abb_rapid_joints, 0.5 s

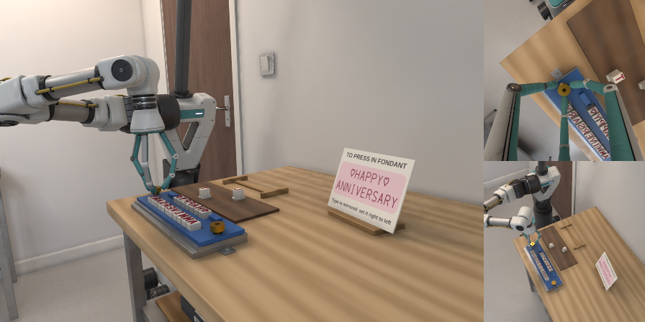R joints 127 69 -95 120 -77 97 -156, 462 -250 47, 1 3 -100, 89 46 3, 29, tips 0 -22 198, 17 10 197, -18 10 197. Torso joints 143. Camera 1302 -501 268, -84 51 -19, 53 85 -4
MoveAbsJ [127.2,69.4,-95.1,120.3,-76.6,96.5,-156.1], vmax, fine, tool0;
g_MoveTo 28.7;
Set_thumb [0.0,-21.9,197.8];
Set_index [17.2,9.8,197.4];
Set_middle [-17.7,10.2,197.2];
Set_torso [143.4];

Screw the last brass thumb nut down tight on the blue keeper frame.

MoveAbsJ [128.4,68.0,-96.2,119.8,-76.6,97.7,-158.2], vmax, fine, tool0;
g_MoveTo 36.4;
Set_thumb [0.0,-24.7,199.8];
Set_index [21.1,11.9,199.5];
Set_middle [-21.4,12.1,199.5];
Set_torso [142.3];
